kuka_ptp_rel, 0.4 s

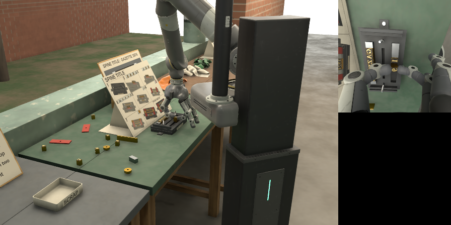R joints -54 45 -39 130 59 34 85, 434 123 843, 0 1 -100, -69 -72 -1, 12, tips 0 -19 157, 30 96 176, 0 16 159, -30 98 175. Torso joints 816. Base. Camera -1040 677 1462, 88 -31 -35, -33 -94 0

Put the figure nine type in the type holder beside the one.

PTP_REL {A1 -3.11, A2 3.93, A3 -2.50, A4 -3.23, A5 -6.79, A6 4.41, A7 6.24}
GRIP(0.0)
